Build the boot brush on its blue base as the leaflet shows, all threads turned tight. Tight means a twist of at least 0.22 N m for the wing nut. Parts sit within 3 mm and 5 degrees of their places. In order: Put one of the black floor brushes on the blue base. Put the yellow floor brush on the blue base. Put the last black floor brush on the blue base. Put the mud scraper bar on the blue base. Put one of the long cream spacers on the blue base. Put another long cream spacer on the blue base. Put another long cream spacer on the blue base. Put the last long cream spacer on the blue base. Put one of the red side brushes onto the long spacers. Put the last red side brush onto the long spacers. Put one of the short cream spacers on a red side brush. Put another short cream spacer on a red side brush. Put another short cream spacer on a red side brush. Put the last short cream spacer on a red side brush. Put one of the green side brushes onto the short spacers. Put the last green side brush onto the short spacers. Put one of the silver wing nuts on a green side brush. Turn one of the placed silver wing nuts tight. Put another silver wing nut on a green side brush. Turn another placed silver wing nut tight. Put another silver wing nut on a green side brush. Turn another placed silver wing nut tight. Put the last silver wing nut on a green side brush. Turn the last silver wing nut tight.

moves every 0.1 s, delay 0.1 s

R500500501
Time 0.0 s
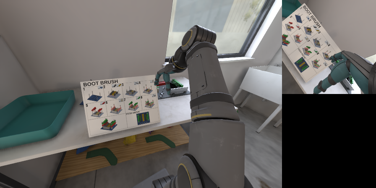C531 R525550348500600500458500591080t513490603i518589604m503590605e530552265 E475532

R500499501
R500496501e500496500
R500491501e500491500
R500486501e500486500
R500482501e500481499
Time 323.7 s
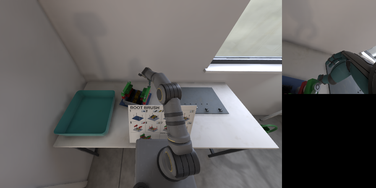C549 R528651412501600502565498576036t518515604i520564605m505564605e532578319 E500550

R500500483500493500500
R493500484500493500500t494499500
R487500488500493500500t495496500
R484500492500493500500t496494501
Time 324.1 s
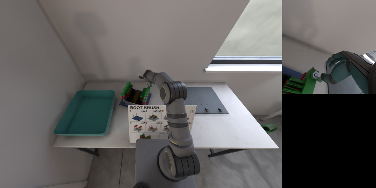C549 R526651406500600502557498582030t512521603i520564605m505564605e533571314 E500550

R482500499500493500500t498493501
R483500505500493500500t500493501
R485500511500493500500t501494501
R489500515500493500500t503495501
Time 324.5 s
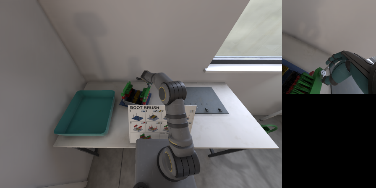C549 R521651407500600502550498586036t508515604i520564605m505564605e532571314 E500550

R495500517500493500500t504497500
R502500518500494500500t506500500
R508500516500494500500t506503500
R512499513500494500500t506506500
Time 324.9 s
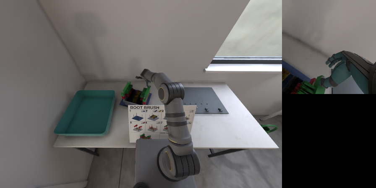C549 R519651413500600501543498590044t510507605i520564605m505564605e533575318 E500550

R516500507500493500500t504508500
R517499502501493500500t502509500
R517499495501493500500t499509499
R515499490500493500500t497508499
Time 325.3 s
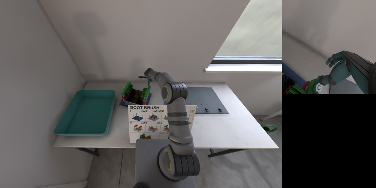C549 R523651415500600502534498594039t518512605i520564605m505564605e536576318 E500550

R510500485500493500500t495506499
R505501483500493500500t494502500
R497501482500493500500t493499500
R492501484499493499500t494496501
